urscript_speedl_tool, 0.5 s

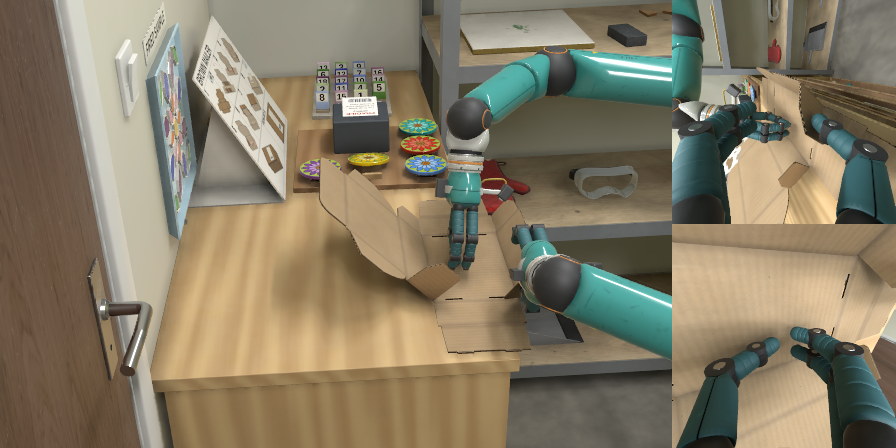R 172 777 1275, -10 91 -40, 8 -39 -92, 11, tips 0 -13 144, 12 15 146, -12 15 147. L 259 719 1156, 0 43 90, 0 90 -43, 61, tips 0 40 146, 12 -38 146, -12 -38 146. Base. Camera 801, -2 48 88, 100 4 0

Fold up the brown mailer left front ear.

speedl(in_tool([0.000, 0.000, 0.000, 0.00, 0.00, 0.00]), a=5) # right
rq_move(178) # right
set_thumb([0.000, 0.000, 0.000]) # right
set_index([0.000, 0.000, 0.000]) # right
set_middle([0.000, 0.000, 0.000]) # right
speedl(in_tool([-0.032, -0.041, 0.113, -0.14, 0.01, 0.01]), a=5) # left
rq_move(133) # left
set_thumb([0.000, 0.000, 0.000]) # left
set_index([0.000, 0.000, 0.000]) # left
set_middle([0.000, 0.000, 0.000]) # left
set_base([0.000, 0.000, 0.000])
